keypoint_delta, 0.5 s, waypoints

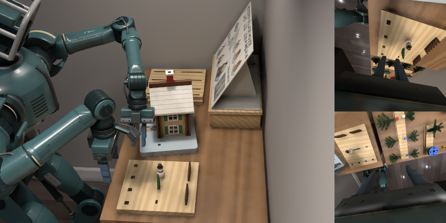R -206 874 928, 0 100 0, -12 0 -99, 84. L -161 1036 1212, -5 91 -42, 100 1 -9, 24. Base. Camera 1202, -4 60 80, 100 6 0

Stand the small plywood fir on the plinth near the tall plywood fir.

R500499500500500500500501500 L559543436498498496498498498
